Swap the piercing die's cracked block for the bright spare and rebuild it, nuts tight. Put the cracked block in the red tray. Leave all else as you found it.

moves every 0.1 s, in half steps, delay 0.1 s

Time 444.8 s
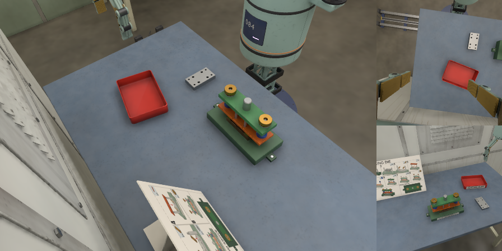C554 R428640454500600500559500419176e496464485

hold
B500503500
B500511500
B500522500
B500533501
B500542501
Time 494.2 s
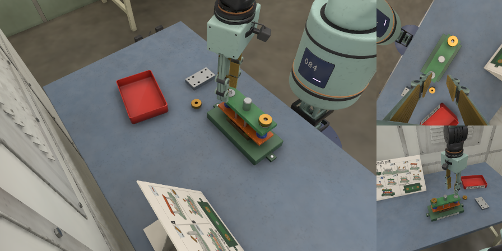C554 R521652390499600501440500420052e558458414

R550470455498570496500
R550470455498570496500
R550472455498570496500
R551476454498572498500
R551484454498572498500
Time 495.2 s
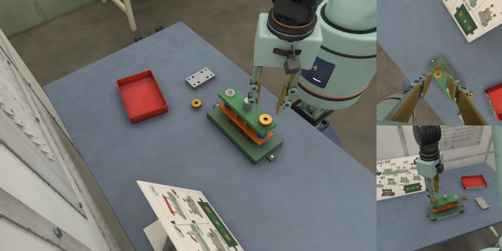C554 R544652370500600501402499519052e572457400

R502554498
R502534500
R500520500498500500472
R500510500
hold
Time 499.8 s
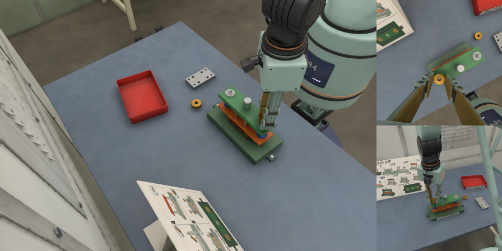C554 R544660369500600500488500599037e566462394

R500500502500456500500
hold
hold
hold
R500500502500504500510
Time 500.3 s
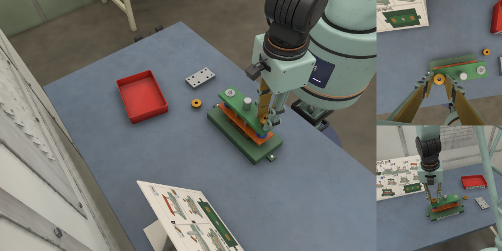C554 R544660369499600500469500595037e567462394

R500500500502510496509
R500500500502538496500
R500500500500568498500
R500500500500584500500
R500498500500586500500
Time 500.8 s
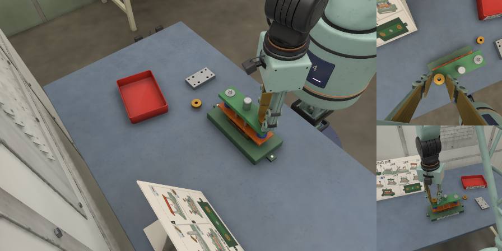C554 R544660369500600500509500600046e566462394

R500500500500586500500
R500500500500584500500
R500500500500584500500
R500500500502584500500
R500500500502584500500
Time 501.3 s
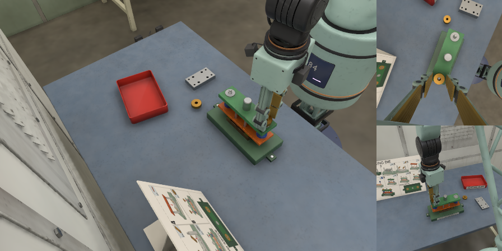C554 R544660369500600500576500565046e566462394

R500500500500586500500
R500500500500586500500
R500500500500584500500
R500500498500584500500
R500500500500584500500
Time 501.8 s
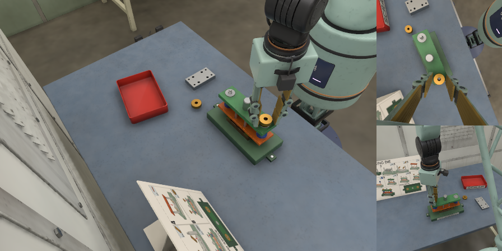C554 R544660369500600500600500493046e566462394

R500500502500584500500
R500500500500586500500
R500500500500586500500
R500500500500584500500
R500500500500584500500
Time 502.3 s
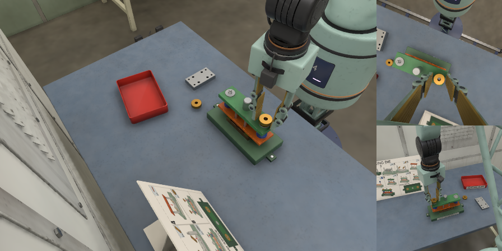C554 R544660369500600500572500431046e566462394

R502498500500584500500
R500500500500584500500
R500502500502584500500
R500500500500586500500
R500500500500586500500
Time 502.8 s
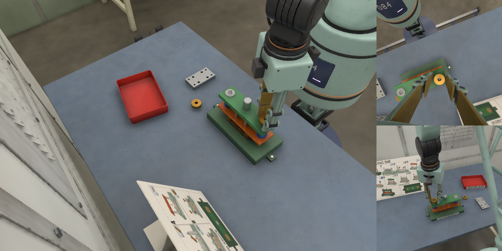C554 R544660369500600500496500400046e566462394

R500500502500584500500
R500500500500584500500
R500500500500584500500
R500500500500584500500
R500500500500584500500
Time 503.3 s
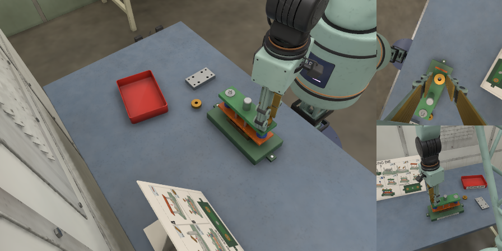C554 R544660369500600500433500425046e566462394

R500500500500586500500
R500500500500586500500
R500500500500584500500
R500500500500584500500
R500500500500574500500
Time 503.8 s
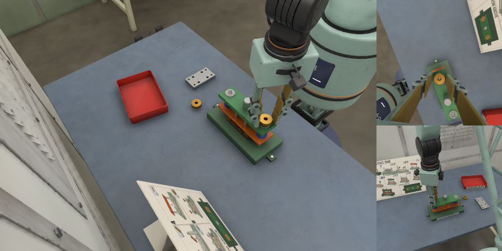C554 R544660369500600500400500493046e566462394

R500500498500544500500
hold
R500500500
hold
R500500500500498500478
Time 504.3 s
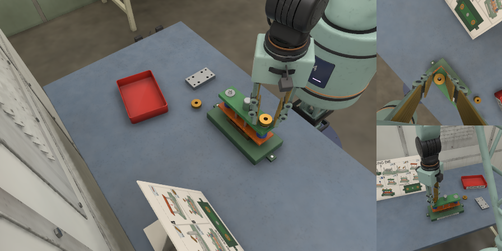C554 R544660369500600500402500520046e566462394

R500500500500496500500
R500500500500484500500
R500500502500456500500
R500500502500428500500
R500500502500416500500
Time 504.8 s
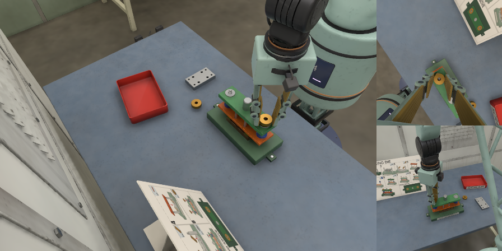C554 R544660369500600500400500492037e566462394

R502500500500414500500
R502500500500414500500
R500500500500414500500
R500500502500414500500
R500500502500416500500
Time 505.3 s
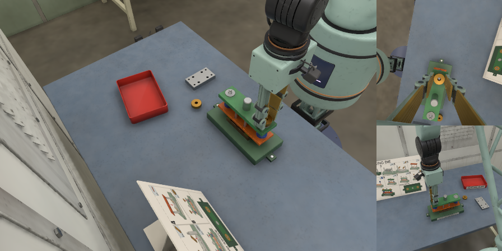C554 R544660369500600500435500424037e566462394

R502500502500416500500
R502500500500416500500
R502500500500414500500
R500500502500414500500
R500500502500416500500
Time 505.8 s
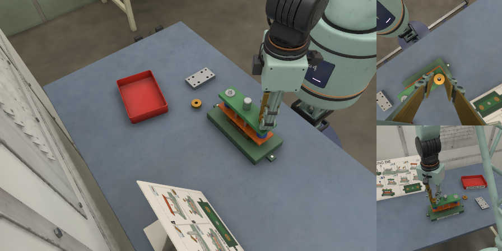C554 R544660369500600500499500400037e566462394

R500500502500416498500
R502500500500416498500
R502500502500416500500
R502500502498414502500
R500500502500414500500
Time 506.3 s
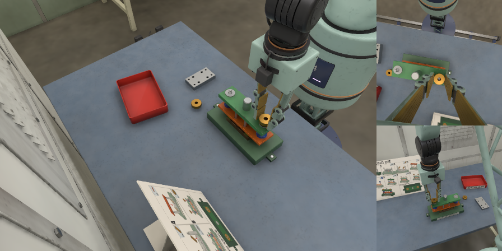C554 R544660369500600500568500427037e566462394

R500500500502416498500
R500500500502416498500
R502500502498414500500
R502500502498416500500
R500500500502416500500
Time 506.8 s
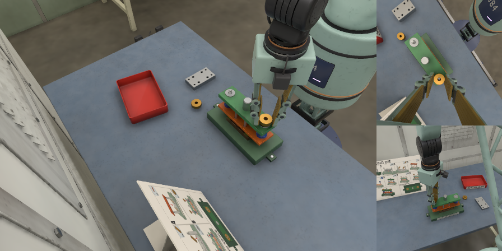C554 R544660369500600499600500495037e566462394

R500500500504414500500
R502500500500412500500
R502500500496414496500
R502500500500416498500
R500500502504416504500
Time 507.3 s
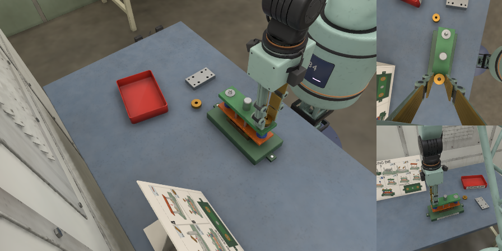C554 R544660369501600499570500571037e566462395

R500500502502414502500
R502500500498414496500
R502500500498416496500
R502500502500414502500
R500500502500414502500
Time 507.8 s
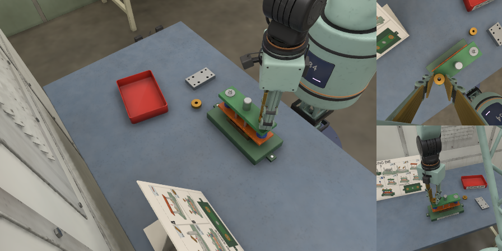C554 R544660369499600500500500600037e567462394

R502500500500430498500
R500500500499464494500
R500500502500490500500
R500500502
hold
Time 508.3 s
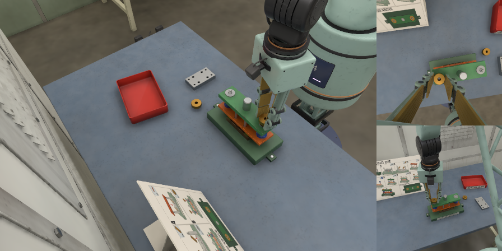C554 R544660369500600500469500595037e566462394

R500500500502500498510
R500500500500504498509
R500500500500520500500
R500500500500552500500
R500500500500576500500
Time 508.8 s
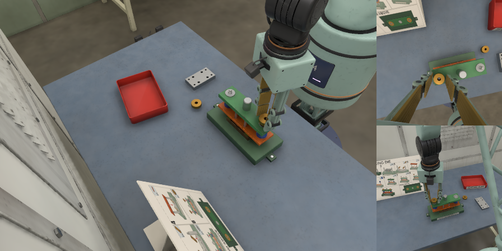C554 R544660369500600500485500599046e566462394

R500500500500584500500
R500500500500584500500
R500500500500586500500
R500500500500586500500
R500500500502584500500
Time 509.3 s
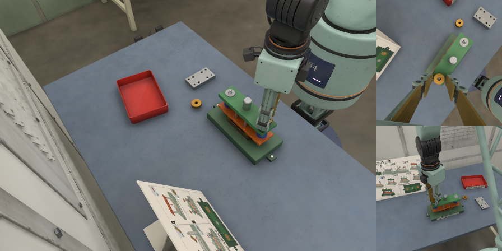C554 R544660369500600500552500585046e566462394

R500500500502584500500
R500500500500584500500
R500500500500586500500
R500500500500586500500
R500500500500584500500
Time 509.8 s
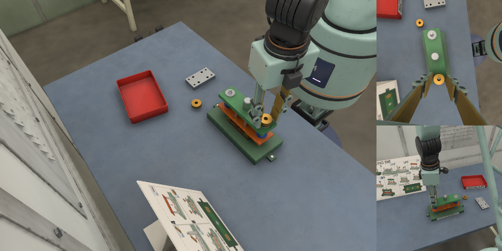C554 R544660369500600500598500518046e566462394

R500500500500584500500
R500500500500584500500
R500500500500584500500
R500500500500584500500
R500500500500584500500
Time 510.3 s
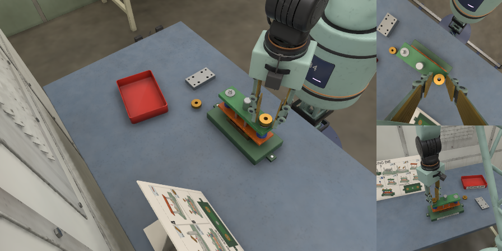C554 R544660369500600500587500451046e566462394

R500500500500586500500
R500500500500586500500
R500500500500584500500
R500500500500584500500
R500500500500584500500
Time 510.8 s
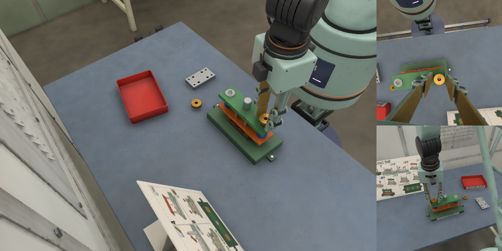C554 R544660369500600500521500402046e566462394

R500500500500584500500
R500500500500584500500
R500500500500586500500
R500500500500586500500
R500500500500584500500
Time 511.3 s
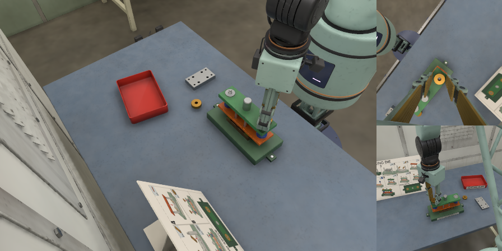C554 R544660369500600500446500416046e566462394

R500500500500584498500
R500500500500584500500
R500500500500584500500
R502500500500584500500
R500500500500586500500
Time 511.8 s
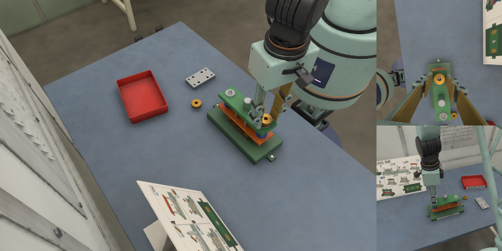C554 R544660369500600500405500469046e566462394

R500500500500584500500
R500500500500564500500
R500500500500530500500
hold
R500500500
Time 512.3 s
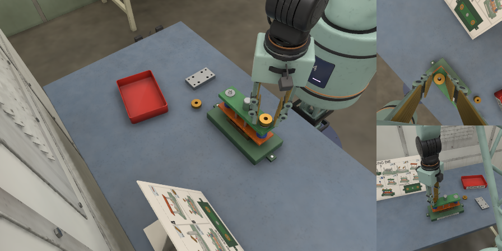C554 R544660369500600500402500521046e566462394

R500500502500498500478
R500500500500498500500
R500500500500496500500
R500500500500474500500
R500500500500442500500
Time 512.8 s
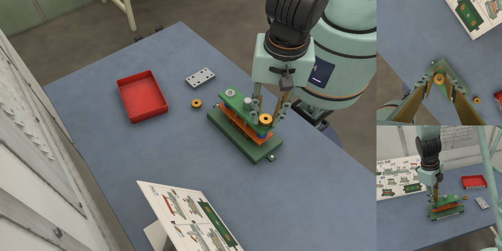C554 R544660369500600500402500517037e566462394

R500500500500420500500
R500500500500414500500
R502500500500414500500
R502500500500416500500
R502500500500416500500
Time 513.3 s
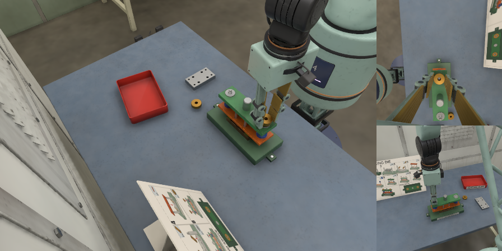C554 R544660369500600500414500449037e566462394

R502500500500416500500
R502500500500416500500
R502500500500416500500
R502500500500414498500
R502500500500414498500
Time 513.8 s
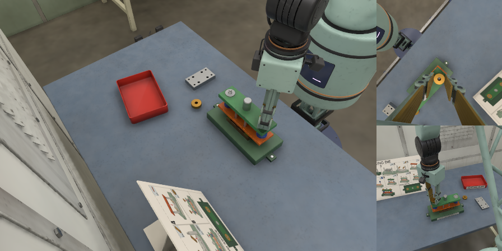C554 R544660369500600500482500402037e566462394

R502500502500416500500
R502500502500416502500
R502500502500416500500
R502500500502416496500
R502500502502416498500
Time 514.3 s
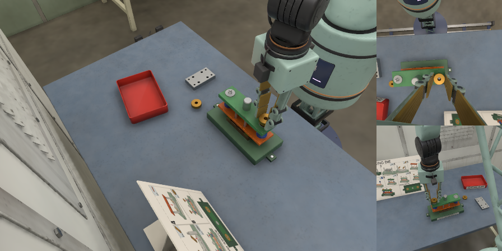C554 R544660369500600500548500413037e567462394

R502500502498414500500
R502500502498416500500
R502500502502416498500
R502500502502414498500
R502500502500414500500
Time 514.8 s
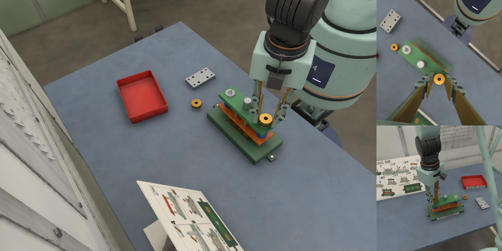C554 R544660369500600500598500479037e566462394

R502500502498416500500
R500500502502416500500
R500500502502416500500
R500500502502414500500
R502500502498416498500
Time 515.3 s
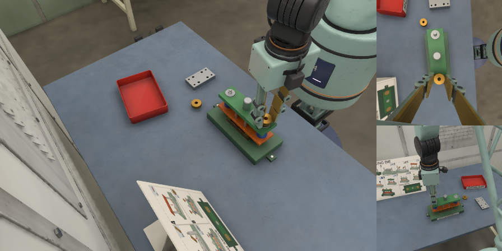C554 R544660369500600500585500553037e567462394

R500500502500416500500
R500500502502416502500
R500500502500414500500
R502500500500416496500
R500500500500416498500
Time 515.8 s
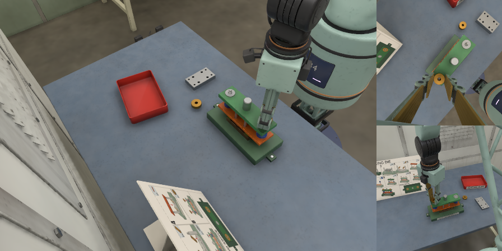C554 R544660369502600499524500597037e566462395

R500500502500416504500
R500500502500418502500
R500500500500442496500
hold
hold
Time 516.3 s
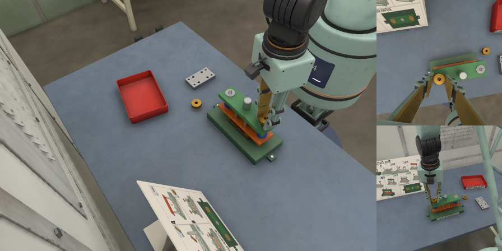C554 R544660369502600500468500595037e566462394

hold
R500500500500502498510
R500500500502512498509
R500500500500540498500
R500500500500568500500
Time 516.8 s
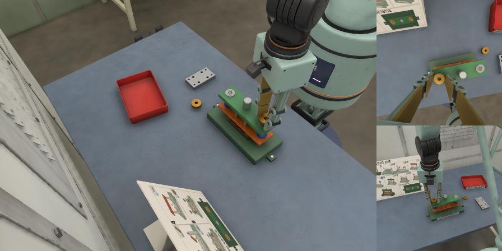C554 R544660369500600500480500598046e567462394

R500500502500582500500
R500500500500586500500
R498500500500586500500
R500500500500584500500
R502500500500584500500
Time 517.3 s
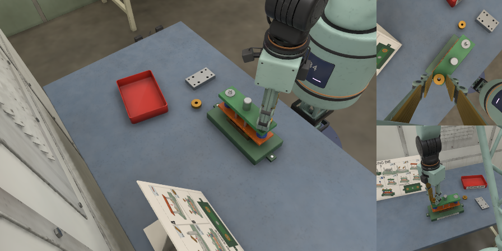C554 R544660369500600500546500589046e566462394

R500500500500584500500
R500500500500584500500
R500500500500584500500
R500500500502586500500
R500500500502586500500
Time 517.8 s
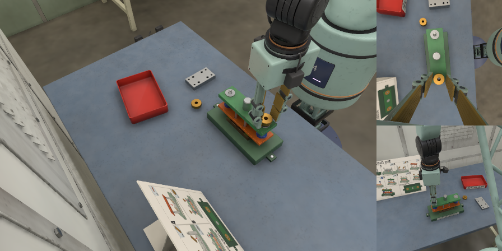C554 R544660369500600500597500524046e567462394

R500500500500584500500
R500500500500584500500
R500500500500584500500
R500500498500586500500
R500500500500586500500
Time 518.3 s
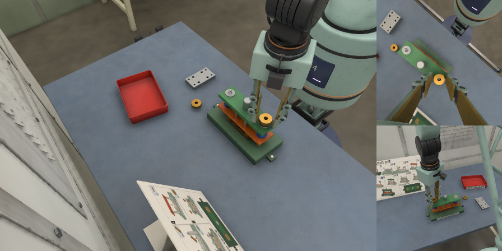C554 R544660369500600500586500449046e567462394

R500500500500584500500
R500500500500584500500
R500500500500584500500
R500500500500584500500
R500500500500584500500
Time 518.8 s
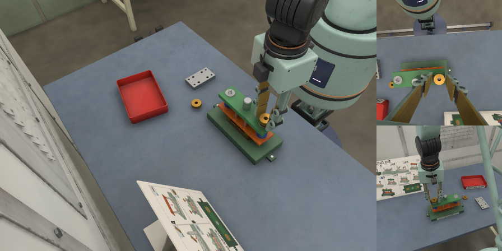C554 R544660369500600500534500406046e567462394

R500500500500584500500
R500500500500586500500
R500500500500586500500
R500500500500584500500
R500500500500584500500
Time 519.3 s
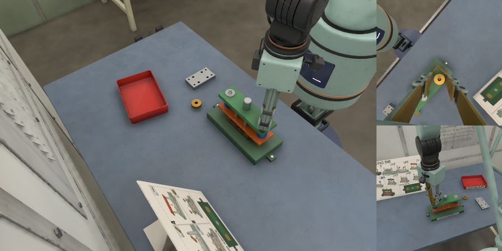C554 R544660369500600500459500409046e567462394

R500500500500584500500
R500500500500584500500
R500500500500584500500
R500500500500584500500
R500500500500584500500
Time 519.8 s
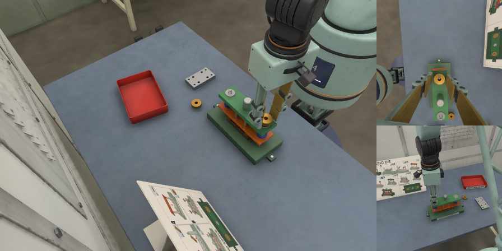C554 R544660369500600500407500463046e567462394

R500500500500584500500
R500500500500576500500
R500500500500544500500
hold
hold
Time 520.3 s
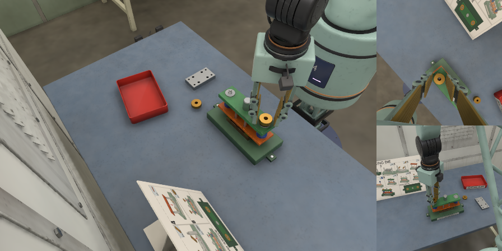C554 R544660369500600500402500520046e567462394

R500500500500496500478
R500500500500490500500
R500500500500462500500
R500500500500432500500
R500500500500416500500
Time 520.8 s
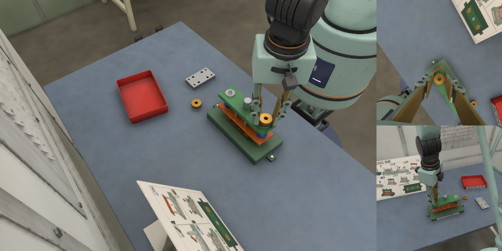C554 R544660369500600500400500494037e566462394

R500500500500414500500
R502500500500414500500
R502500500500414500500
R502500500500416500500
R502500500500416500500
